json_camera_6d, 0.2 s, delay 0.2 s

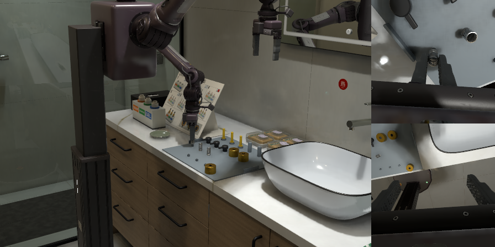R 284 -245 1657, 0 96 29, 44 26 -86, 110. L 32 62 2173, 0 96 29, -8 29 -95, 17. Base. Camera 746, 0 -96 -29
{"right": {"position": [0.284, -0.245, 1.657], "rotation": [0.900, -0.123, 0.419, 0.436, 0.264, -0.860], "gripper": 0.110}, "left": {"position": [0.032, 0.062, 2.173], "rotation": [0.997, 0.021, -0.078, -0.080, 0.293, -0.953], "gripper": 0.017}, "base": [0.000, 0.000, 0.000]}

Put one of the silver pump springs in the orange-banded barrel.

{"right": {"position": [0.284, -0.245, 1.656], "rotation": [0.900, -0.124, 0.419, 0.436, 0.263, -0.860], "gripper": 0.110}, "left": {"position": [-0.013, 0.017, 2.207], "rotation": [0.997, 0.022, -0.076, -0.079, 0.292, -0.953], "gripper": 0.014}, "base": [0.000, 0.000, 0.000]}
